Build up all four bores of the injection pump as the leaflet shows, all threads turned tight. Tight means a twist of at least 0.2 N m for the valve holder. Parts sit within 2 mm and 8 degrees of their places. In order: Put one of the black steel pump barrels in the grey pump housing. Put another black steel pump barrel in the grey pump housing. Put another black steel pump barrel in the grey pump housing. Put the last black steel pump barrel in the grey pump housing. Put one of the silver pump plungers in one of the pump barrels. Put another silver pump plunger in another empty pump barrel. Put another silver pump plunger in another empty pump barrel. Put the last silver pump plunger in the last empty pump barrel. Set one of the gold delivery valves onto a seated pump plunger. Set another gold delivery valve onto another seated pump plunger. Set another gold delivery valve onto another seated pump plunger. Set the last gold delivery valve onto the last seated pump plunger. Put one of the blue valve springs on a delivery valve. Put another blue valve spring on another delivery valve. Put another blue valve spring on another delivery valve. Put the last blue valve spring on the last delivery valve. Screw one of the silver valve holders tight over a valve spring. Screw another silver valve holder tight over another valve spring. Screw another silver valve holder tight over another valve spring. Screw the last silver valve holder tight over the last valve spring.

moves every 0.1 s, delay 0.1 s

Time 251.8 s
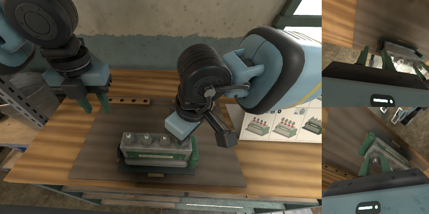C549 R514584290500600501425501434027e591531287 L455568303499600500600501505037e384527279 E503548

R500501500500556500500
R500501500500556500500e498492499
R500501500500556500500
R500501500500556500500
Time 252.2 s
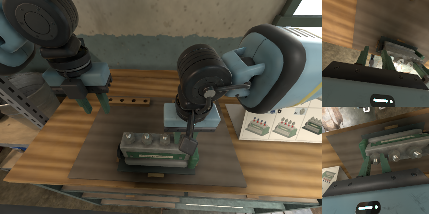C549 R514584290500600501401500510027e590527286 L455568303499600500600501505037e384527279 E503548

R500501500499555500500e499493499
R500501500499555500500
R500501500500556500500
R500501500500556500500e500491498
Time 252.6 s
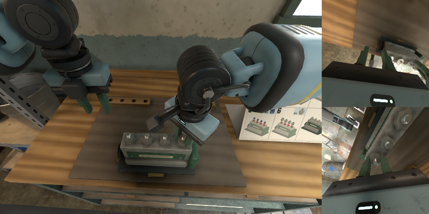C549 R514585291500600501441499580027e590525286 L456568303499600501600501505037e384527279 E503548

R500501500499556500500
R500501500499556500500
R500501500499556500500e498491498
R500501500499556500500
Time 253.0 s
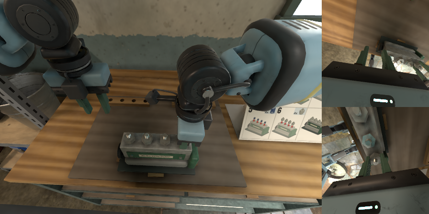C549 R514585291500600501520499598027e590521285 L455568303499600500600501505037e384527279 E503548

R500501500499556500500
R500501500499556500500e498489497
R500501500499554500500
R500501500499542500500
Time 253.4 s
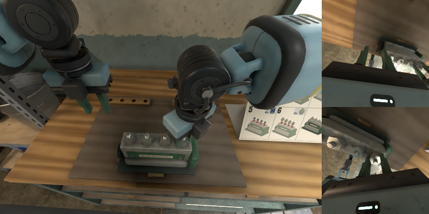C549 R514585291500600501586499551027e589516284 L455568303499600500600501505037e384527279 E503548

R500501500500529500500
R500501500500525500500
R500501500500526500500
R500501500499527500500
